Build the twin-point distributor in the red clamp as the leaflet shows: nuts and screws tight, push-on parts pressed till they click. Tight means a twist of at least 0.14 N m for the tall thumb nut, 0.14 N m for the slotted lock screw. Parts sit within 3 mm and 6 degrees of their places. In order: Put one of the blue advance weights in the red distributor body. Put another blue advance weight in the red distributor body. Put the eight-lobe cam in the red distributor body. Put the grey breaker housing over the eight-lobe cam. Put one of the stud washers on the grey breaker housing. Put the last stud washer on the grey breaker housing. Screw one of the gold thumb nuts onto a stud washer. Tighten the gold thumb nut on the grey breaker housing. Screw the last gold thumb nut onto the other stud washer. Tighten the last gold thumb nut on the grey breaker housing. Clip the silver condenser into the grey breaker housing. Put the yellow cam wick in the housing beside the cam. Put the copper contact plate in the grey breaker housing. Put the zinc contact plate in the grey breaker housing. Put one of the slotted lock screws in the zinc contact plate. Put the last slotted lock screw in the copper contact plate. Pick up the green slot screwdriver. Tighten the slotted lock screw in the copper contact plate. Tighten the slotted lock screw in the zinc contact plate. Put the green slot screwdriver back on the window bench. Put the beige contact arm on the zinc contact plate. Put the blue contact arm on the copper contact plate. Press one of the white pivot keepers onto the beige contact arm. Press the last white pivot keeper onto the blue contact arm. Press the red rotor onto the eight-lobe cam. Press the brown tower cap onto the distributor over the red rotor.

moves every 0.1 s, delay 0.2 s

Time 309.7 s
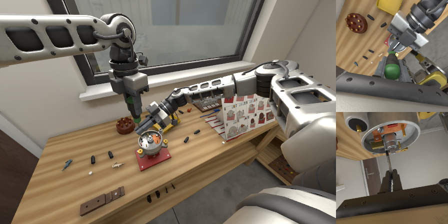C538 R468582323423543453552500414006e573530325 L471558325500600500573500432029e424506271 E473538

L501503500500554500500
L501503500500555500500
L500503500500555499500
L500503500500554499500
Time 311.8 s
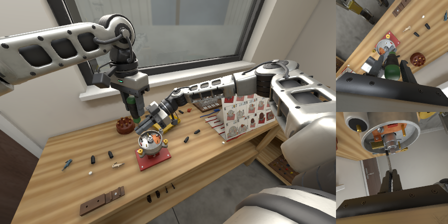C538 R468582323423543453552500414006e573530325 L471558325501600500415500552046e422516273 E473538

L500500500500468500500
L500499500499452500500
L500499500499447500500
L500500500500446500500
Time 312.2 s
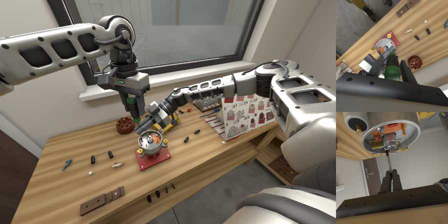C538 R468581323423543453552500414006e573530325 L471559325500600500406500533046e422515273 E473538

L500500500500446500500
L500499500500447500500e501491498
L500500500500447500500
L500500500500446500500
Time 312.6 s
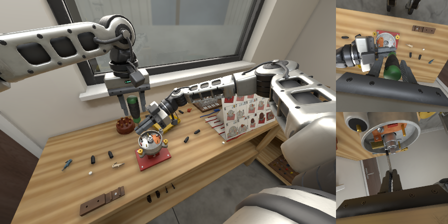C538 R468581323423543453552500414006e573530325 L471558325500600500410500457046e422514273 E473538

L500500500500446500500
L500499500500446500500
L501500500500446500500
L500500500500446500500
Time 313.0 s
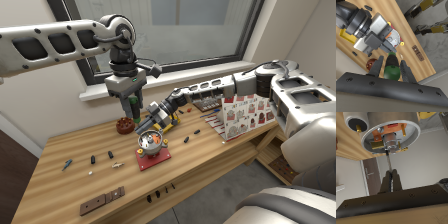C538 R468582323423543453552500414006e573530325 L471558325500600500467500406046e423511272 E473538

L500500500500447500500
L500499500500447499500
L500499500500446499500
L500500500500446500500e503490497
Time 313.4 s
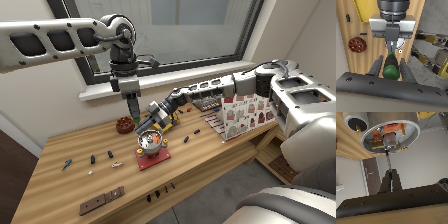C538 R468582323423543453552500414006e573530325 L471558325500600500543500410046e423508271 E473538

L500500500500446500500
L500499500500447500500
L500500500499447500500
L500500500500446500500
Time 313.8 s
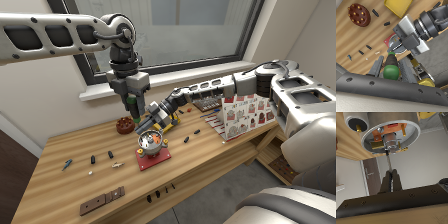C538 R468581323423543453552500414006e573530325 L471558325500600500594500467046e424505270 E473538

L500500500500446500500
L500499500500446500500
L500499500500446500500
L500500500500458500500
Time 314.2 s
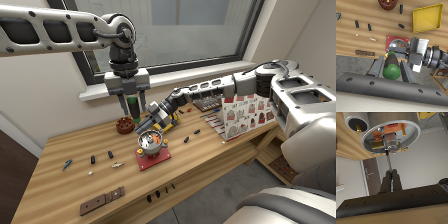C538 R468581323423543453552500414006e573530325 L471558325500600500590500543046e425501269 E473538

L500500500500479500500
hold
hold
L500500500500501500460
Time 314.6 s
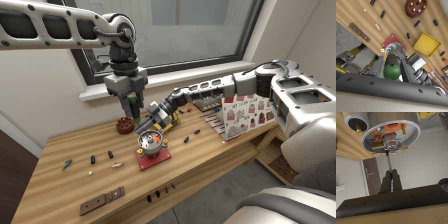C538 R468581323423543453552500414006e573530325 L471558325500600500552500585046e426499268 E473538

L500500500500500500460
L500500500500500500467
hold
L500501500500512500500
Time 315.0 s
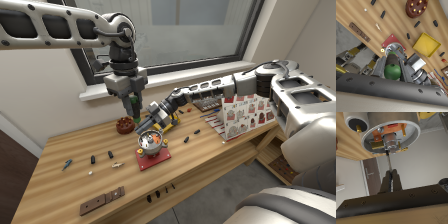C538 R468581323423543453552500414006e573530325 L471558325500600500552500586033e426499268 E473538

L500501500500533500500e498503501
L500502500500548500500
L500502500500553500500
L500502500500554500500
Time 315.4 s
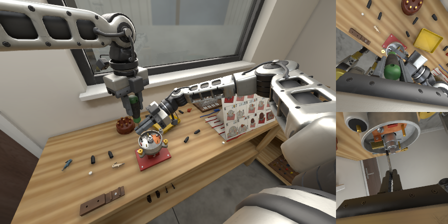C538 R468582323423543453552500414006e573530325 L471558325500600500569500573033e426500268 E473538

L500502500500554500500
L500502500500554500500
L500502500500554500500
L499502500500554500500
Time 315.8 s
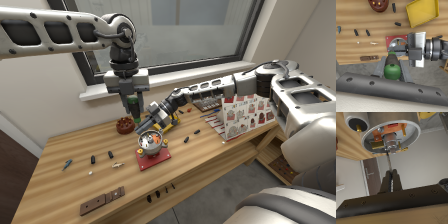C538 R468582323423543453552500414006e573530325 L471558325500600500600500504033e425503270 E473538

L499502500500554499500
L500502500500554500500
L500502500500554500500
L500502500500554500500
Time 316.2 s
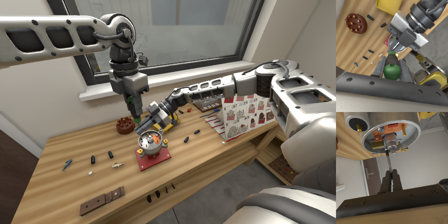C538 R468582323423543454552500414006e573530325 L471558325500600500573500432033e423507271 E473538

L500502500500554499500
L500502500500554500500e499504501
L500503500500555500500
L501503500500555500500
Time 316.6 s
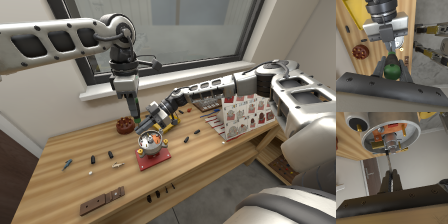C538 R468582323423543454552501414007e573530325 L471558325500600500504500400033e423510272 E473538

L500503500500554499500
L500503500500554499500
L500503500500554499500
L501503500500554500500
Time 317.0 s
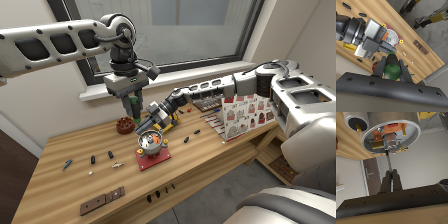C538 R468582323423543453552500414006e573530325 L471558325500600500432500427033e423512272 E473538

L501503500500554500500
L501503500500554500500
L501503500500554499500
L501503500500543499500
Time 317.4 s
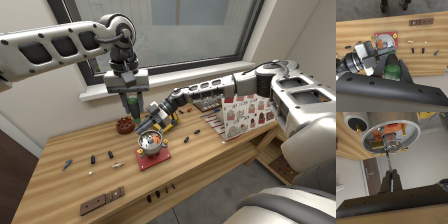C538 R468582323423543453552500414006e573530325 L471558325500600500400500496033e423514273 E473538

L501503499500522499500
hold
hold
hold
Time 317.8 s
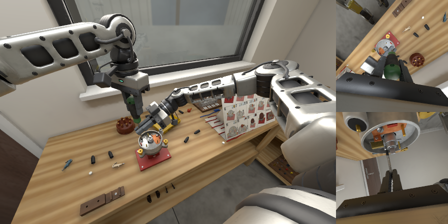C538 R468582323423543453552500414006e573530325 L471558325500600500414500552033e422516273 E473538

L501503500499500499513
hold
hold
hold
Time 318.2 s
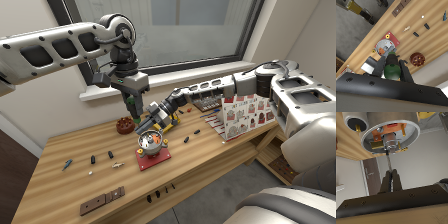C538 R468582323423543453552500414006e573530325 L471558325500600500415500552046e422516273 E473538

L500499500500488500500
L500499500500467500500
L500500500500452500500
L499500500500447500500
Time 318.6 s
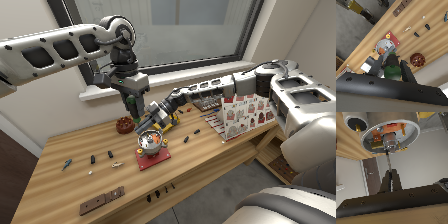C538 R468582323423543453552500414006e573530325 L471559325500600500412501547046e422516273 E473538

L500500500500447500500e500492498
L500500500500446500500
L500499500500446500500
L500500500500446500500
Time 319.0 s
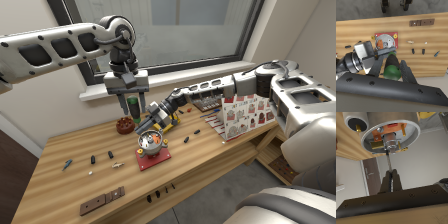C538 R468582323423543453552500414006e573530325 L471559325500600500403500476046e422514273 E473538

L500500500500447500500
L500500500500447500500
L500499500500446500500
L500500500500446500500
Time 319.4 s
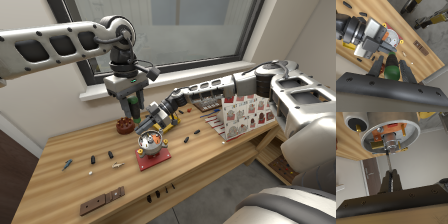C538 R468582323423543453552500414006e573530325 L471559325500600500449500414046e422512272 E473538

L501500500500446499500
L501500500500446499500
L500500500499446500500e502491497
L500500500499447500500
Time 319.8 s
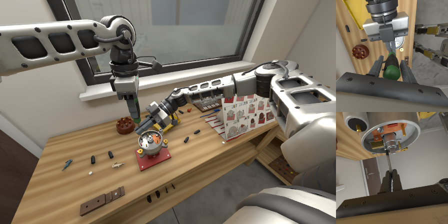C538 R468582323423543453552500414006e573530325 L471559325500600500524500403046e423510272 E473538

L500499500500447500500
L500499500500446500500
L500499500500446500500
L500500500500446500500
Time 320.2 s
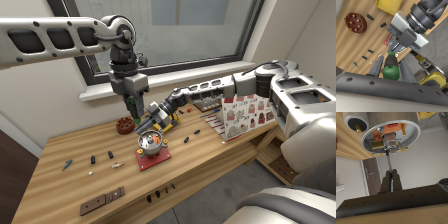C538 R468582323423543453552500414006e572530325 L471559325500600500586500448046e424506271 E473538

L500500500500447500500
L500500500500447500500
L500500500500446500500e505489496
L500500500499446500500
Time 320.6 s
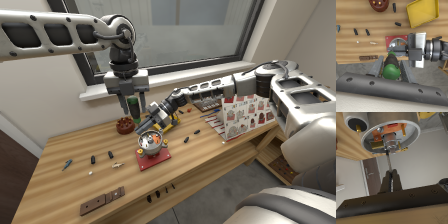C538 R468582323423543453552500414006e573530325 L471558325500600500597500524046e424503270 E473538

L500499500499458500500
L500500500500479500500
L500500500
hold
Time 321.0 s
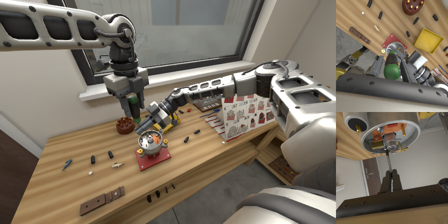C538 R468582323423543453552500414006e573530325 L471558325500600500556500583046e427499268 E473538

L500500500500500500460
L500500500500500500460
L500500500500500500466
hold
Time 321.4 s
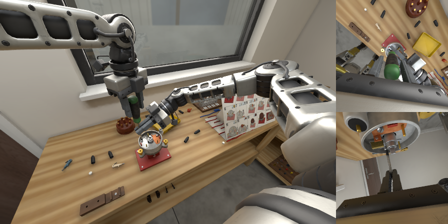C538 R468582323423543453552500414006e573530325 L471558325500600500552500585034e427499268 E473538

L500500500500512500500
L500501500500533500500
L500501500500548500500
L500502500500553500500
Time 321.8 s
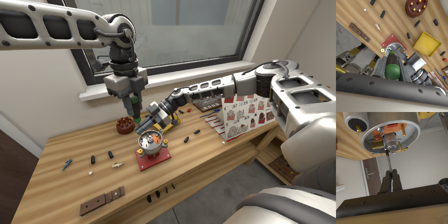C538 R468582323423543453552500414006e573530325 L471558325500600500557500582029e426499268 E473538

L500502500500554500500
L500502500500554500500
L500502500500554499500
L499502500500554499500
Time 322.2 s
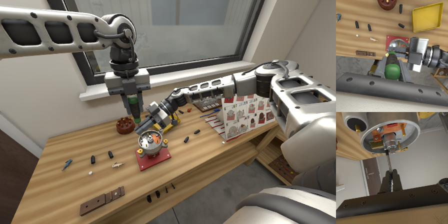C538 R468582323423543453552500414006e573530325 L471558325500600500597500523029e425503270 E473538

L500502500500555499500
L500502500500554500500
L501502500500554500500e499505502
L501502500500554500500
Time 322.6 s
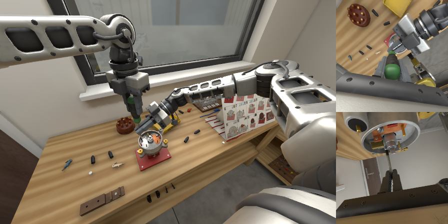C538 R468582323423543453552500414006e573530325 L471558325500600500585500447029e423507271 E473538

L500502500500554499500
L500502500500554499500
L501502500500555499500
L501502500500555500500
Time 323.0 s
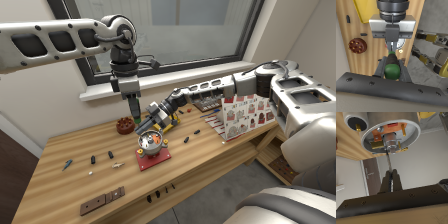C538 R468582323423543453552500414006e572530325 L471558325500600500523500403029e423509272 E473538

L501502500500554500500
L501502500500554499500
L500502500500554499500
L501502499500554499500
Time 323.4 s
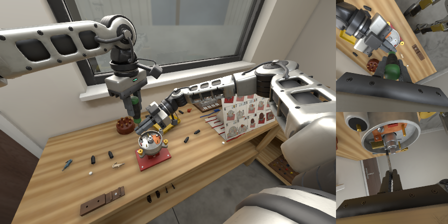C538 R468582323423543453552500414006e573530325 L471558325499600500447500415029e423512272 E473538

L501502499500554499500
L501502499500555499500
L501502500500555500500
L501502500500554500500
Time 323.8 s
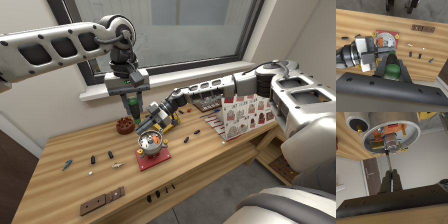C538 R468582323423543454552500414006e573530325 L471558325500600500403500477029e422514273 E473538

L501502499500542500500
L500502499500522499500
hold
hold
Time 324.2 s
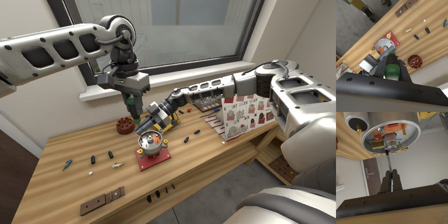C538 R468582323423543453552500414006e572530325 L471559325500600501412499547029e422516273 E473538

L501502500499500500500
hold
hold
L501502499500500500517
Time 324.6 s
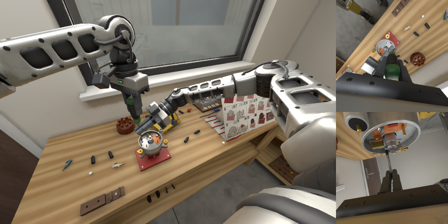C538 R468582323423543453552500414006e573530325 L471558325500600500415500553029e422516273 E473538

hold
hold
hold
L500500500500488500500
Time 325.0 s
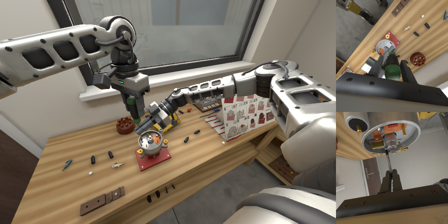C538 R468582323423543453552500414006e573530325 L471559325500600500415500553046e422517273 E473538

L500500500500467500500
L500500500500452500500e500493498
L500500500500447499500
L500499500500446499500
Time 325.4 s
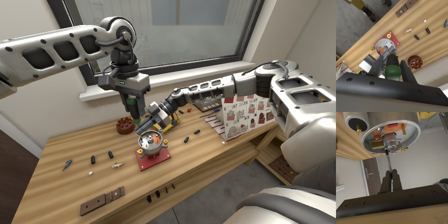C538 R468582323423543453552500414006e573530325 L471559325500600500406500534046e422516273 E473538

L500499500499446500500
L500500500499446500500
L500500500500446500500
L500500500500446500500
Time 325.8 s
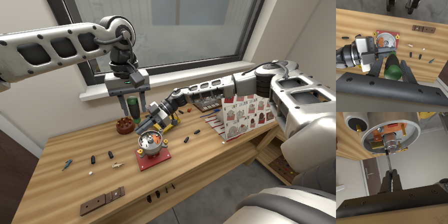C538 R468582323423543453552500414006e573530325 L471559325500600500409500458046e422514273 E473538

L500500500500447500500
L500500500500447500500
L500499500500446500500
L500500500500446500500e501491497
